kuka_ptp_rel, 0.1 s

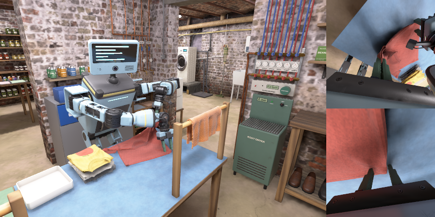R joints 111 -6 -94 62 67 -82 -95, 592 73 839, 30 -7 -95, 24 97 0, 40. L joints 133 62 -96 135 100 -69 107, 381 172 967, 8 -35 -93, 55 -77 33, 3. Torso joints 385. Base. Camera 1307 -733 1478, -65 69 -32, 73 69 1

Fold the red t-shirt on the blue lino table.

R: GRIP(38.6)
L: GRIP(4.6)
